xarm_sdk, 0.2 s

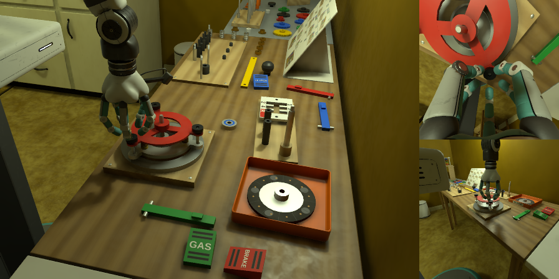R 411 62 126, 0 0 -100, -31 -95 0, 40, tips 0 -28 146, 27 -9 146, 16 22 146, -16 23 146, -27 -9 147. Camera 787 -616 613, -21 80 -56, 96 27 2
arm.set_servo_cartesian([410.8, 62.4, 126.0, 180.0, -0.1, -18.0])
arm.set_gripper_position(213)
arm.move_thumb(0.0, -27.7, 146.5)
arm.move_index(26.7, -8.8, 146.4)
arm.move_middle(16.4, 22.4, 146.3)
arm.move_ring(-15.9, 22.9, 146.3)
arm.move_little(-27.1, -8.8, 146.6)

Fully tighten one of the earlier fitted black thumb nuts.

arm.set_servo_cartesian([412.2, 65.6, 138.2, 179.9, -0.1, -9.5])
arm.set_gripper_position(212)
arm.move_thumb(0.0, -27.6, 146.4)
arm.move_index(26.6, -8.7, 146.5)
arm.move_middle(15.8, 22.9, 146.3)
arm.move_ring(-16.2, 23.0, 146.4)
arm.move_little(-27.2, -8.9, 146.6)
